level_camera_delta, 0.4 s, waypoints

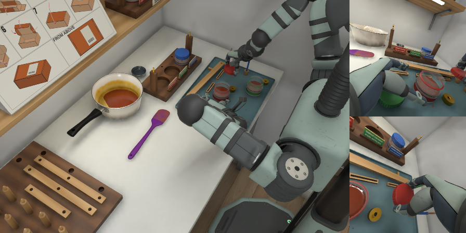R 269 887 1042, 2 100 0, -39 0 92, 57, tips 13 9 105, 20 78 107, 5 78 105, -8 34 49. L 200 923 901, 25 39 88, 96 1 -28, 81, tips 13 8 104, 20 -86 105, 5 -87 105, -9 -34 55. Base. Camera 971, 3 76 65, 100 -3 0

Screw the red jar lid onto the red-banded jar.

R478476457500467500485t500527495i499492501m500480497r500501499 L501501500500500500500t500500500i500499500m500500500r500500500 B500500500
